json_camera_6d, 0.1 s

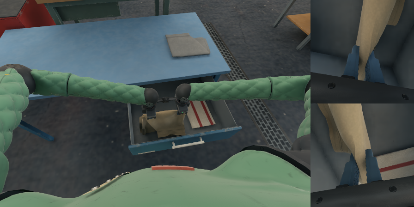R 143 49 884, 0 49 87, -16 -86 49, 13. L -29 74 870, 0 50 87, 16 86 -49, 12. Base. Head -10 58. Camera 1506, 0 -52 -85
{"right": {"position": [0.143, 0.049, 0.884], "rotation": [-0.987, 0.142, -0.081, -0.163, -0.859, 0.486], "gripper": 0.013}, "left": {"position": [-0.029, 0.074, 0.870], "rotation": [0.987, -0.140, 0.083, 0.163, 0.857, -0.489], "gripper": 0.012}, "base": [0.000, 0.000, 0.000], "head": [-0.174, 1.011]}

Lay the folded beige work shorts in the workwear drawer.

{"right": {"position": [0.142, 0.048, 0.887], "rotation": [-0.987, 0.141, -0.082, -0.163, -0.858, 0.486], "gripper": 0.011}, "left": {"position": [-0.029, 0.072, 0.873], "rotation": [0.987, -0.140, 0.083, 0.163, 0.861, -0.483], "gripper": 0.010}, "base": [0.000, 0.000, 0.000], "head": [-0.174, 1.011]}
